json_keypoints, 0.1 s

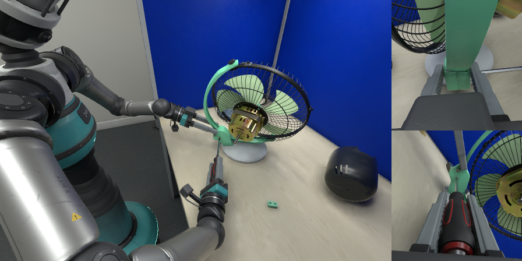R 434 -123 64, 44 90 -2, 54 -24 80, 30. L 495 38 90, 84 -42 -35, -45 -89 0, 38. Camera 256 -515 507, 22 78 -58, 95 -30 -3
{"right": {"points": [381.5, -230.9, 66.9, 420.7, -117.1, 44.1, 447.7, -129.2, 84.1]}, "left": {"points": [394.7, 88.2, 132.1, 481.9, 11.5, 90.1, 508.2, 63.5, 90.2]}}

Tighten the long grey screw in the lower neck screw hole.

{"right": {"points": [382.3, -230.2, 67.3, 431.8, -121.2, 54.7, 437.9, -123.6, 73.6]}, "left": {"points": [393.7, 86.8, 131.9, 482.8, 14.3, 90.3, 504.1, 55.1, 90.3]}}
